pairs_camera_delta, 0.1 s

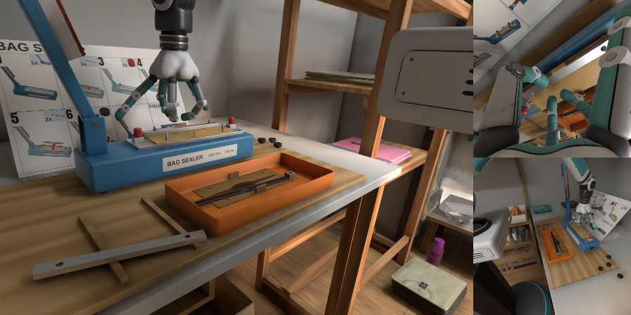R -141 -88 665, -6 94 34, 66 29 -69, 28, tips 0 -22 133, 112 -37 130, 13 18 133, -13 18 133, -112 -37 129. Base. Camera 264, 6 -94 -33

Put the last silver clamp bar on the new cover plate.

position x=+3 y=-45 z=-16 rotation rx=-0.1 ry=+0.0 rz=-0.1 grip=+1 thumb thumb_x=+0 thumb_y=-1 thumb_z=+0 index index_x=+1 index_y=+0 index_z=-1 middle middle_x=+0 middle_y=+0 middle_z=+0 ring ring_x=+0 ring_y=+0 ring_z=+0 little little_x=+0 little_y=+0 little_z=+0 | base forward=+0 left=+0 turn_left=+0.0
